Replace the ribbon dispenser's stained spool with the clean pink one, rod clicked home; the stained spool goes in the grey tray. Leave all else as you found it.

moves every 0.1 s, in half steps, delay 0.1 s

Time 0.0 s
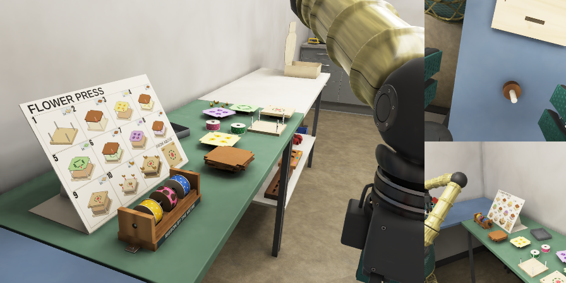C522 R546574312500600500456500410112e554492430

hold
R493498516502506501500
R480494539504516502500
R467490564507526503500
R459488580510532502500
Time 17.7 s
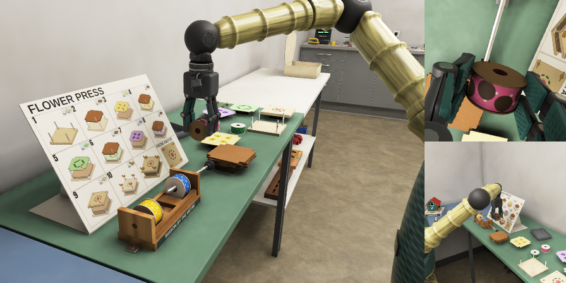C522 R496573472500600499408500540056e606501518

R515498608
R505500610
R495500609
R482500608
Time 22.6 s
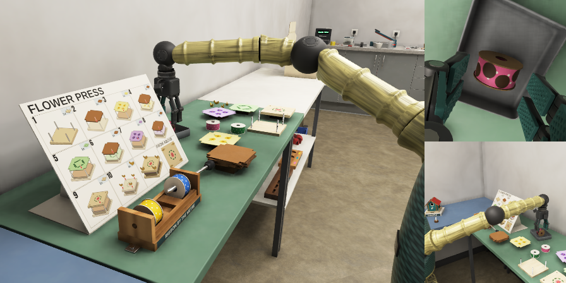C522 R463590549503600505417500556069e578529519

R551494523526500481500
R557504525529500480500
R559508524529500480500
R561508525529500480500
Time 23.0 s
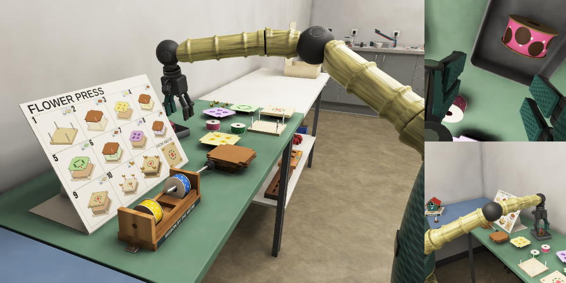C522 R474590554516596525417500556074e583522518

R558506526529500480500
R557508525529500480500
R557506524527500479500
R552506521523502482500
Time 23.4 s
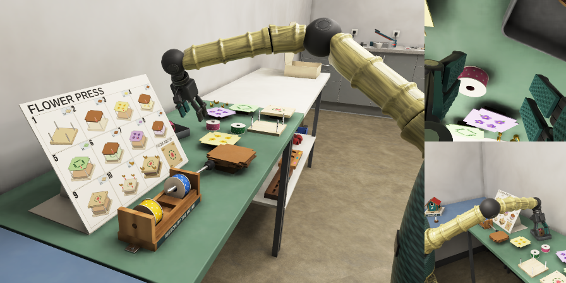C522 R487591560529585544417500556074e586516517

R540504518520502485500
R526504510514500489500
R515502505510500493500e498488490
R507498503
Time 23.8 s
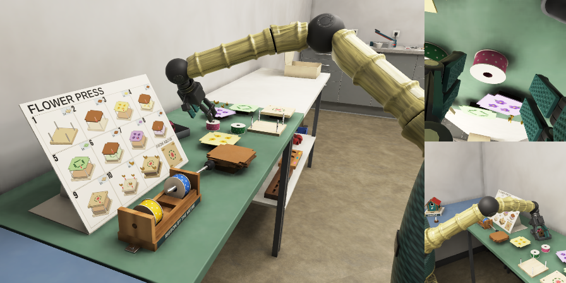C522 R493592563536577553418500557074e587513516

hold
hold
hold
hold
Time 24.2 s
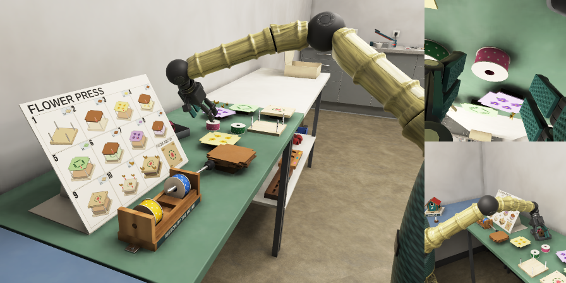C522 R494592563536577553418500557074e587513516

R514520508
R526540520
R529548528
R523540526
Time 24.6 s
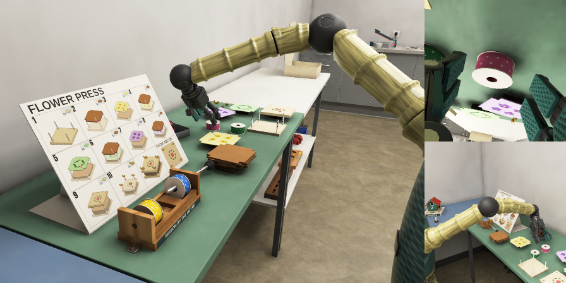C522 R498599567536577553418500557074e589515519

R516530518
R510520511
R504510506
R502502501
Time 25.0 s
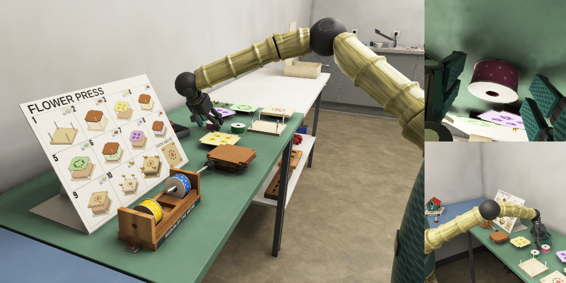C522 R500604570536577553418500557074e590517521

hold
hold
R500500500500500500477
hold
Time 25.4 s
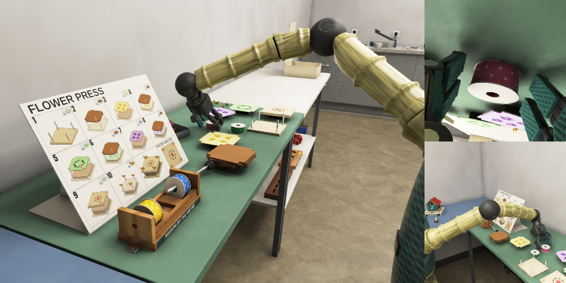C522 R500604570536577553418500557073e590517521

hold
hold
R501492498
R500464496495498502500
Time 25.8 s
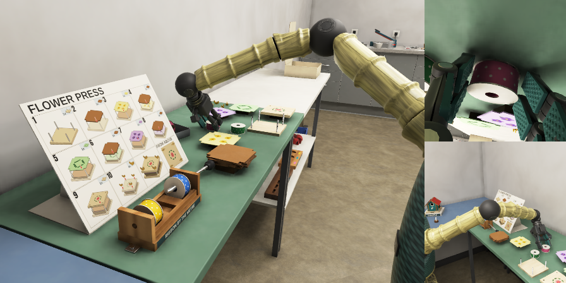C522 R500604570536577553418500557057e590517521

R499432487489498506500
R501420459482498511500
R501430430474498514500
R501452406472498514500
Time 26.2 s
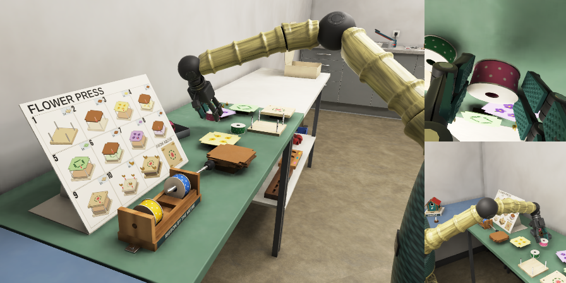C522 R500589562529585543416501555057e599511522

R500472393472498514500
R502482384472498514500
R503482385471498515500
R502482384471498515500
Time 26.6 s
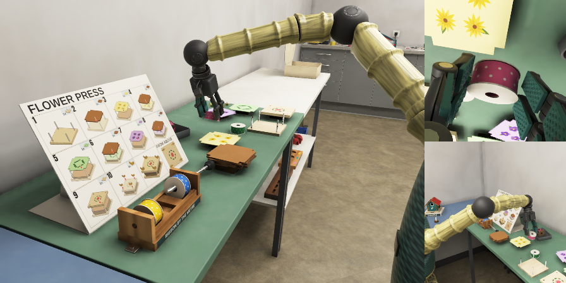C522 R501584538518595526415502553057e609508524

R499482385471498515500
R497484385470496513500
R495486386470496513500
R493488385471498515500
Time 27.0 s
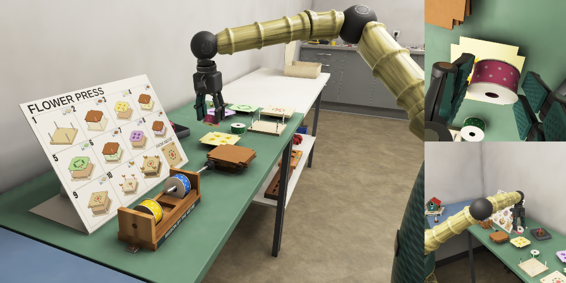C522 R500580514508600506413504550057e614508526

R489490383471498515500
R486490386469498515500
R482492384469498515500
R478494387471498515500e493512506
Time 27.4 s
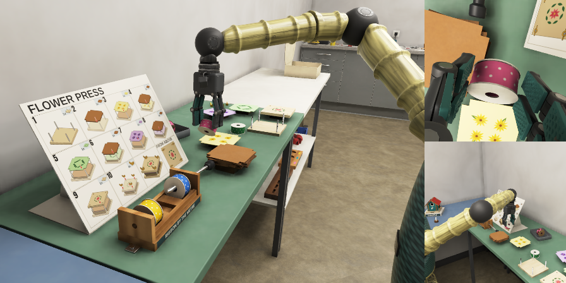C522 R497578489496599485412504548057e615510528

R477494386471496515500e489514504
R473496385469496515500e482520505
R470500386469498515500
R469500389471498515500
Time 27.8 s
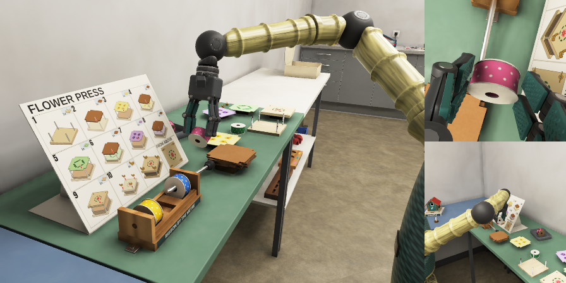C522 R492577465487593465411504545057e611513529

R468500387470496517500
R467498389470496517500
R466500390471498515500
R466500390471498515500e455530497
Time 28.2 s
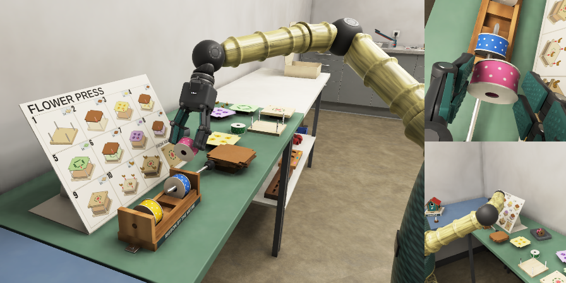C522 R485576442477582447409502542057e603519529

R466504390471498515500e451534496
R469512398471498515500e452546500
R473526413474498514500e454554504
R482546443482498510500e463548503
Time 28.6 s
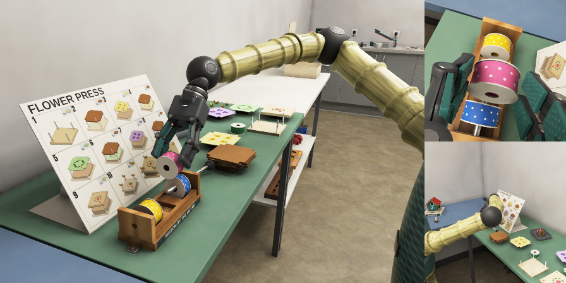C522 R478579420471567432408500539057e593527528

R492562468
R499558487
R500542496
R500522500
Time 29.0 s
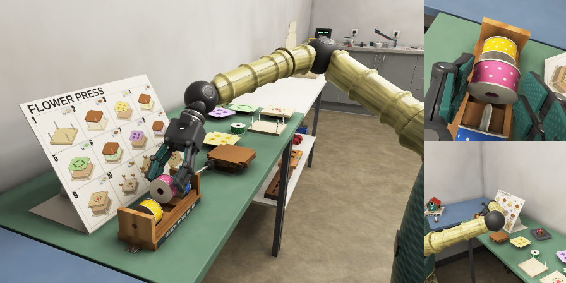C522 R477590416470564429408500539057e589533529

hold
hold
hold
R499502497
R497504497
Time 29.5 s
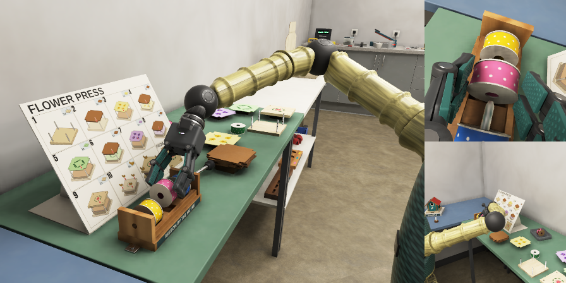C522 R477591416470564429408500539057e589533529

R497508497
R499510497
R500510500
R502510501
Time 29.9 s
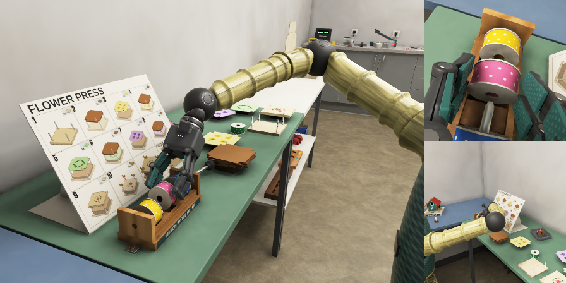C522 R477593416470564429408500539057e588534529

R500510500
R501510498
R501508498
hold
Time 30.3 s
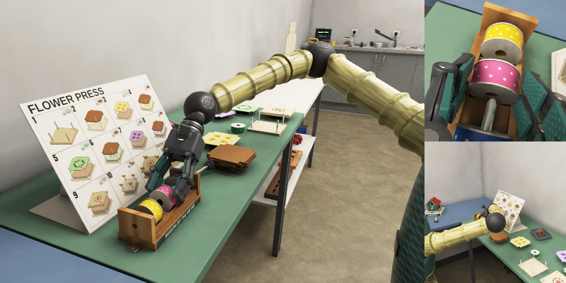C522 R477595416470564429408500539057e588535529

hold
R500500500500500500513
hold
hold
